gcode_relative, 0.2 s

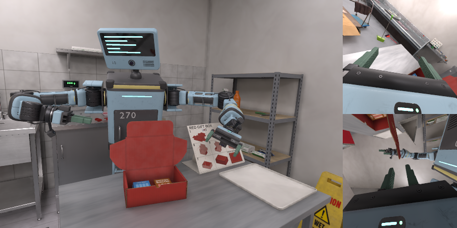R 415 -232 313, 0 98 -20, -100 -1 -3, 31. L 615 285 235, 71 -68 -16, -60 -72 35, 110. Base. Camera 1286 -121 480, -95 27 -16, 27 96 3

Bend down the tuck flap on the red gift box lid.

T2 G91 G1 X-30.7 Y-11.7 Z2.0 A1.3 B-6.2 C-9.5 S110.0
